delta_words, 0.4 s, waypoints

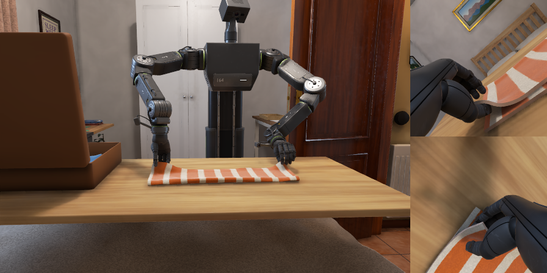R -173 253 954, 3 73 -68, -3 68 73, 17, tips 11 23 105, 18 52 105, 3 54 105, -10 54 102, -23 54 92. L 285 257 1002, -1 76 -64, -3 64 76, 17, tips 12 -24 105, 18 -53 105, 3 -54 105, -11 -53 102, -23 -54 92. Base. Camera 1090, 0 15 99, 100 0 0

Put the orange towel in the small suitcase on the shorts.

R up 4 away 5 tipaway 0 open 9t501496499i500507500m500506500r500506500l500508500 L up 3 away 4 open 11t500505500i500493500m500493500r500493500l500492500 B500500500
